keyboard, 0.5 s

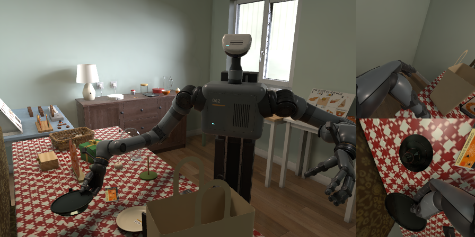R -386 585 973, -21 10 -97, -3 99 11, 0, tips 17 41 123, 24 55 125, 6 52 124, -13 49 121. L 427 405 730, -78 63 -6, -9 -1 100, 96, tips 17 13 122, 29 -106 123, 6 -107 125, -18 -107 121. Base. Camera 715, 0 27 96, 100 -1 0

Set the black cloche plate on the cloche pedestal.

R> a37 r6 w105 i1 e11 j4
